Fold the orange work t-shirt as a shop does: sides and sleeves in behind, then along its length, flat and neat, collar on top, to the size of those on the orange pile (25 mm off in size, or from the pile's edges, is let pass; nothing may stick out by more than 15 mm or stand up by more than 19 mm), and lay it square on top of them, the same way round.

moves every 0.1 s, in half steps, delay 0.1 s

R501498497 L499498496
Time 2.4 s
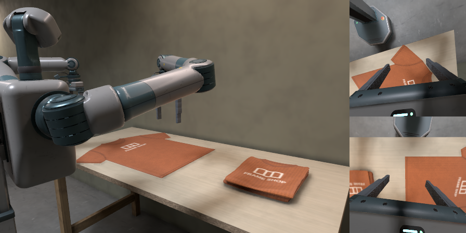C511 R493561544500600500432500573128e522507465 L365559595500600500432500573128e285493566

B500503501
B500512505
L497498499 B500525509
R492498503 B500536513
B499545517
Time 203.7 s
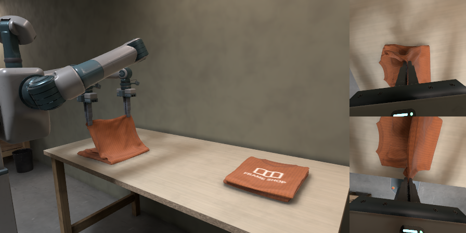C511 R383574586500600500578500437004e456479553 L426574638500600500578500437005e343503653

B500473500
B500461500
B500452500
B500445500
B500440501
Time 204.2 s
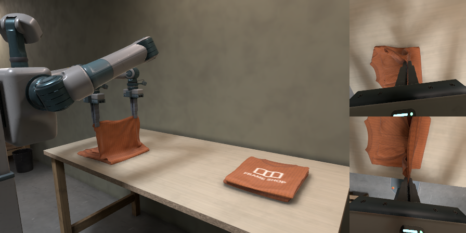C511 R401574572500600500578500437004e474479538 L444574624500600500578500437005e360503639

B500437501
B500438500
B500441500
B500447500
B500455500
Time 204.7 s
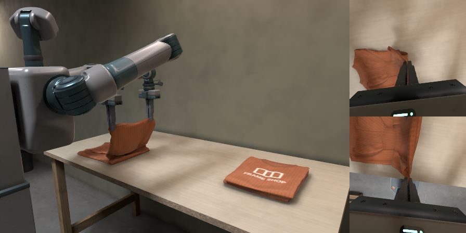C511 R427574551500600500578500437004e499479519 L469574603500600500578500437005e385503619

B500466500
B500477500
B500489500
hold
hold
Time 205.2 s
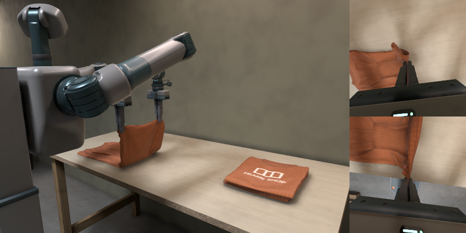C511 R435574545500600500578500437004e507479512 L478574597500600500578500437005e393503612

hold
hold
hold
hold
hold
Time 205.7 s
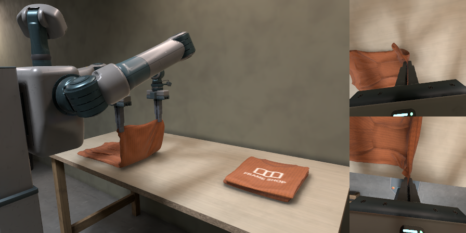C511 R435574545500600500578500437004e507479512 L477574597500600500578500437005e393503612

hold
hold
hold
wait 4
R506504491 L506502491
R513508484501500502500 L513508484501500502500
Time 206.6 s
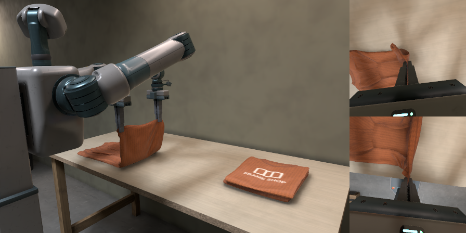C511 R435574545500600500578500437004e507479512 L477574597500600500578500437005e394503612

R522516479 L521516477
R529518474504500502500 L527520473504500502500
R533524469 L531522470
R534526468504502502500 L533526467504502502500
R535532465 L535530465
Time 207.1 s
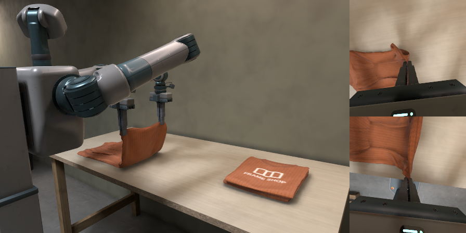C511 R440578540499600501578502437004e514483506 L482578592499600501578502437005e401506608

R536534464502502503500 L536536464502500503500
R538538463502500503500 L538538463
R540542462e544534450 L540542462504500502500e555524460
R541546464502500503500 L540546462e555526457
R539548465 L539548465504500502500
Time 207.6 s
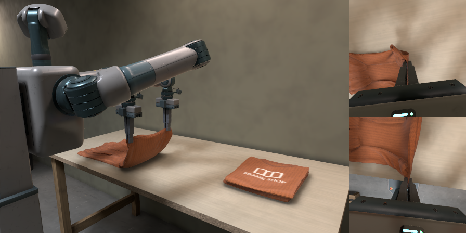C511 R449586533496600503577505437004e523490496 L491586585496600503577505437005e412511600

R538552466504500502500 L538550466
R538556466 L536556467503500501500
R536558467 L534558468
R534560468501500502500 L535558470503502501500
R531560470 L533558469
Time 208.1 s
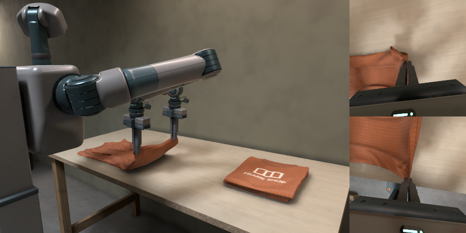C511 R457598526494600505577507437004e531501486 L499598578494600505577507437005e421519591

R531558470501500502500e527550449 L531558470503500501500
R529554471503500501500e522544453 L530556473503500501500e541540445
R527552473e519538452 L529552474e537536443
R527550475503500501500 L527548475501500502500
R524548478 L524546478
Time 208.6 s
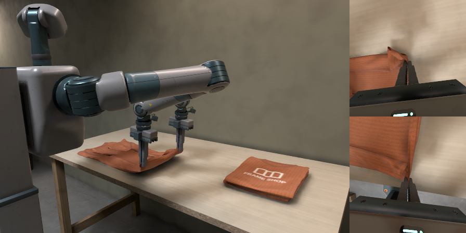C511 R464610520493600506577509437004e536510476 L507610572493600506577509437005e429527580

R521544481501500502500 L520544480
R520538482 L519538481502500499500
R516534485 L513532484
R513528487 L512526485
R506518491 L506516491
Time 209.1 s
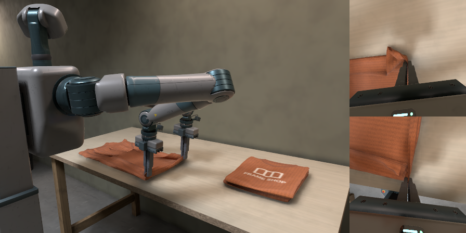C511 R469619516492599506577510437004e538517469 L511619568492599506577510437005e434533571

hold
L498500501502500499500
hold
hold
L497498499500500500500
hold
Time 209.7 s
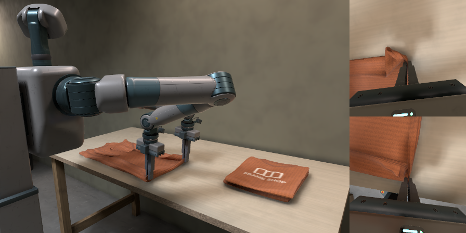C511 R470621516492599506577510437004e538518468 L512621567492599507577510437005e434534570

hold
hold
hold
L494496499
R497498502 L493498500
hold
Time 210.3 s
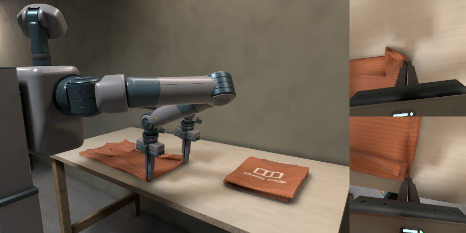C511 R470621516492599506577510437004e538518468 L512621567492599507577510437005e434534570

hold
R496498501
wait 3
R499500498 L497498499
R506504498497500495500e497490514 L506502498494500494500
R515508497491500489500e490488535 L515506497490500488500
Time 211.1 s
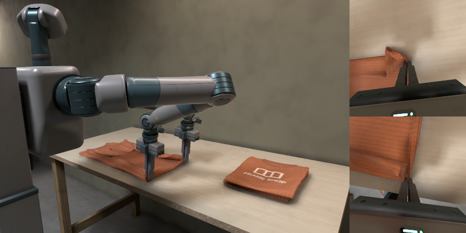C511 R470621516493600506577509437004e538518469 L512621567493600506577509437005e434535570

R519510497485500481500 L518508498485500481500
R519508497483500478512 L517506496484500479511
R517504494484500479500 L516504492484500479500
R517500489486500483509 L516500487486500483510
R520496482487500484500 L519496481487500484500
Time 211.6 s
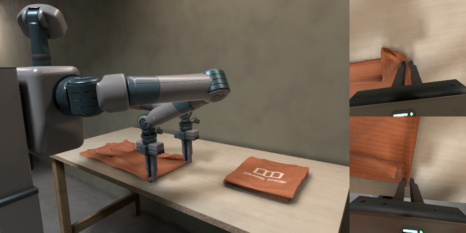C511 R474623515505600496577493437025e535516480 L517623567506600496577493437026e429537577

R524494478487500484504e495500515 L522492476489500486504
R529494471487500484500e500504500 L527492473489500486500e501506494
R532488472489500486505e506510487 L532486472489500486504
R527462475e505488478 L525462476
R517438482e506460472 L513436484
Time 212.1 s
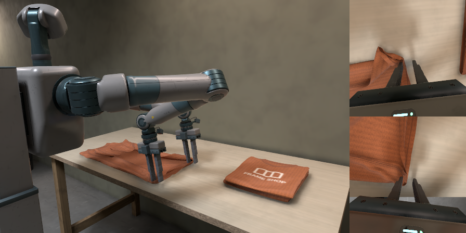C511 R481621510515598487576480438034e535516480 L523621561515598488576481438034e429537578

R507432493500496500500e506452470 L496426498500494500500
R499444498502490503504e506460470 L478432510499490503504
R497456502502484506500e504466473 L464440521502484506500
R496462505502482506500e505468475 L457446526500482507500
R496464505500480507500e505472475 L450448530501480509500
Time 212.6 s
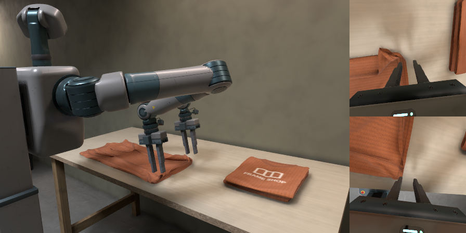C511 R482609509514598489581483444038e536507474 L519607563514598489581482444038e426528584

R496468505501478509500 L441456531501478509503
R496472505501474509500 L433462536502476511500
R497476507502472506503 L424470540502472511500
R495478508500470507500 L414474547502468511500
R495480510500466507500 L401478550502466511500e437472565
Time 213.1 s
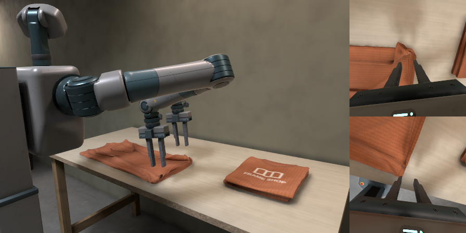C511 R481604510510599492591488460041e537503469 L506600571509599493591489460041e417522596

R496480512500464507500 L390480555504464509500e428470566
R496482512502460506500 L382482558505462511503e423468565
R496482512502460506500 L375484557505460511500e411472565
R497484514501458504503e498486497 L369486559502458511500e407474563
R495486515501456504500e499488498 L366488558502456511500
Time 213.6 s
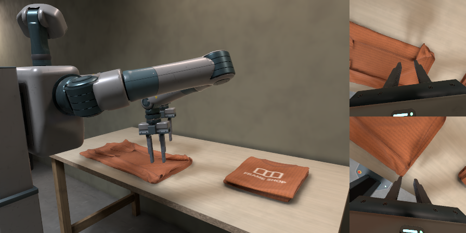C511 R481600513507600495599493487044e537500467 L481597583504600498599496487044e398515610

R494488516499456506500e499488503 L366488561503454508500
R494494516499456506500e501494502 L366494558502454506500
R495496515501456504500e499496503 L371494555501456504500
R495496515501456504500 L376496552501456504500
R494498516502458503500 L380500550499458503500
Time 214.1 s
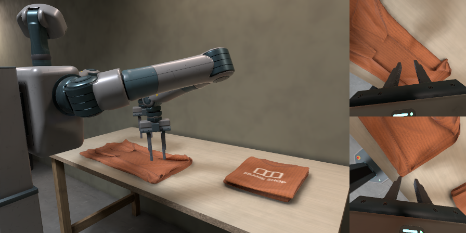C511 R481599516504600496598496517044e536498467 L457595594501600500599499517044e379511620

R494498516502458503500 L380504547499458503500
R494498516502458503500 L384504545498458501500
R494498516501458504500 L386506541500458500500
R494500516501460504500e496498512 L389506539500458500500e392502513
R494502516501460502500 L393508537501460502500e397500507
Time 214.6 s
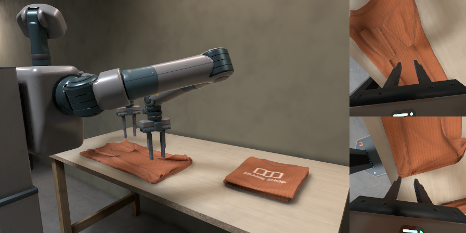C511 R480599520502600498589499547044e536498468 L432596604501600500589499546044e354511626

R494502516501462502500 L396510534499462503500
R494502516501462502500 L402512533498462501500
R493502514501464502500 L405512531498464501500
R493502514501466502500 L410512527500466500500
R493502512501470502500 L420512524501470502500
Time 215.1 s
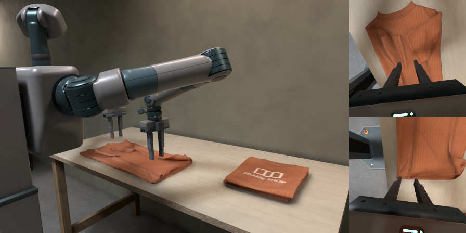C511 R478599524501600499570500571044e535498472 L409599612501600500570500571044e327513627

R495502508501478502500 L445508514501478502500
L471504507
hold
hold
hold
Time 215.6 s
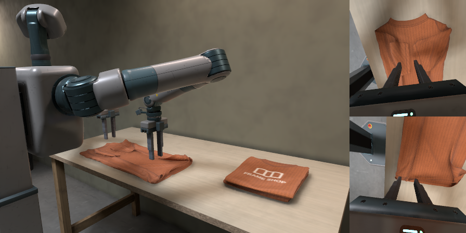C511 R478600525500600500563500578044e535499473 L402600614500600500563500577044e320514625

hold
hold
hold
R501498497 L502496496
hold
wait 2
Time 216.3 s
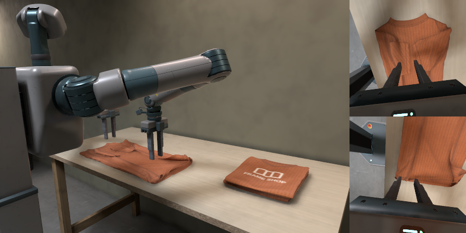C511 R478600525500600500563500577044e535499473 L403600614500600500563500577044e320514626

hold
R498508497 L493508504500500500497
R498518497500500500497 L485518510498500501500
R495530496498500501500e498518516 L475530516498500501497e486510500
R494540499497500502497 L469540522497500502492
R494548499 L466548525
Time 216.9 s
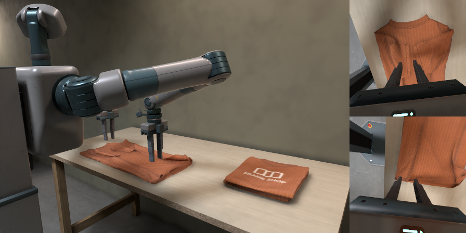C511 R477604525500600499563501577040e535501474 L399604617499600499564501577033e318515625

R493554497498500504500 L464554526497500502500
R493554497 L469554522
R496556498 L474554519
R496552498e496536519 L482550512
R497548499500500500500 L487548506
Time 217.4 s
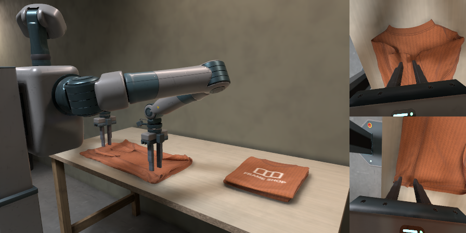C511 R476616525498600497563503577040e535510477 L393616622498600497564503577033e314521624

R499542498 L492540503
R499534498 L496534501
R499528498 L498526501
R499518498 L499518498
R499510498 L499510498
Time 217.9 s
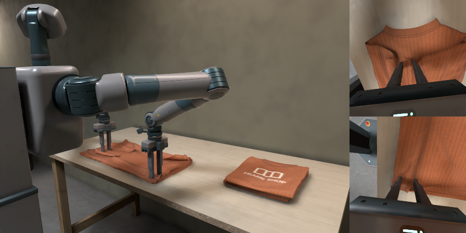C511 R476623525498600497563503577040e535515480 L392624622498600497563503577033e314525624

L501504497500500500497
L501502497500500500509
hold
hold
L499500498
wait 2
R498500497500500500495 L498500497500500500497
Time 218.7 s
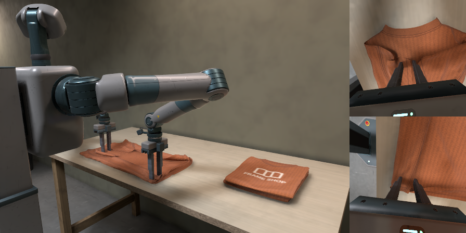C511 R476624525498600497563503577040e535516480 L392624622498600497564503577032e314525624

R497500495500500500490 L498500497500500500494
R497500495 L497500495
R496500493500500500497 L497502495500500500496
R496500493 L496502493
R495500492500500500495 L496500493500500500497
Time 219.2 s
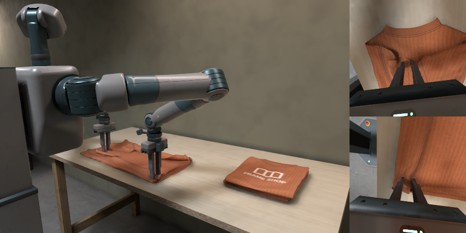C511 R476624525498600497563503577027e535516480 L392624622498600497564503577023e314525624

R495500492 L496500493
R495500492500500500495 L496500493500500500497
R496500493
R496500493500500500496 L496502493500500500496
R496500493
